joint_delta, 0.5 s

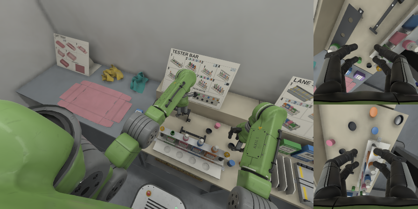R joints 4 -22 86 44 127 138 -71, 486 -230 203, 0 0 -100, -97 -24 0, 37, tips 18 -26 147, 18 26 147, -18 26 146, -18 -26 147. L joints -12 5 78 15 42 -121 89, 564 90 195, -1 -1 -100, -82 -57 1, 37, tips 18 27 147, 18 -27 147, -18 -27 147, -18 26 147. Torso joints 807. Base. Camera 102 29 846, 55 24 -80, 40 -92 0

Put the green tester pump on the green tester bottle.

R418418610476498509136501t500500500i500500500m500500500r500500500 L605678272513459566734499t500500500i500500500m500500500r500500500 T502 B500500500
